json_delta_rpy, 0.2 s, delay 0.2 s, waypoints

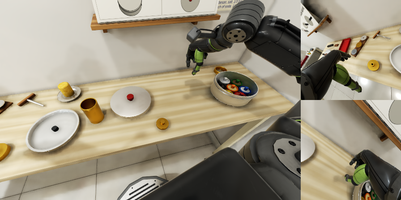R 392 -364 171, 5 -1 -100, 97 -23 5, 21, tips 15 22 124, 15 72 126, 7 43 74, -10 40 66, -21 39 60. L 383 424 196, 3 1 -100, -89 -46 -3, 96, tips 15 12 123, 21 -106 124, 4 -106 125, -13 -107 122, -28 -104 102. Base. Camera 90 -34 451, 59 -29 -75, -44 -90 0

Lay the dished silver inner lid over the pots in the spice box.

{"right": {"position": {"x": 29.3, "y": 98.1, "z": 6.5}, "rotation": {"roll": 0.0, "pitch": 0.3, "yaw": 10.3}, "thumb": {"thumb_x": 0.1, "thumb_y": -0.3, "thumb_z": 0.0}, "index": {"index_x": -0.5, "index_y": 0.3, "index_z": 0.0}, "middle": {"middle_x": -0.1, "middle_y": 0.0, "middle_z": -0.9}, "ring": {"ring_x": -0.1, "ring_y": 0.1, "ring_z": 0.2}, "little": {"little_x": 0.3, "little_y": -0.1, "little_z": -0.1}}, "left": {"position": {"x": -0.2, "y": 0.0, "z": -0.1}, "rotation": {"roll": -0.1, "pitch": 0.0, "yaw": -0.1}}, "base": {"forward": 0.1, "left": 0.4, "turn_left": 0.0}}
